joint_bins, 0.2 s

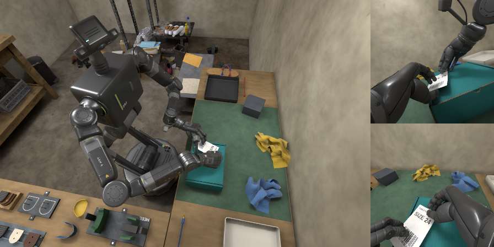R joints 62 40 -73 92 61 -35 62, 553 -58 107, -5 64 -76, 100 7 0, 3, tips 15 38 125, 21 56 125, 4 56 125, -12 55 121, -28 59 109. L joints 30 22 -68 115 145 68 -89, 462 -18 100, 60 -33 -73, -79 -14 -59, 21, tips 16 -30 124, 24 -66 125, 6 -66 125, -10 -40 66, -21 -39 59. Torso joints 316. Base. Camera 596 -494 981, -24 53 -81, 94 34 -5

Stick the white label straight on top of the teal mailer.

132 130 130 132 130 123 129 56 128 121 128 128 136 128 128 136 128 129 134 127 129 137 128 130 128 129 132 131 131 124 151 128 138 126 128 120 128 128 120 128 128 128 128 128 128 128 128 128 128 128
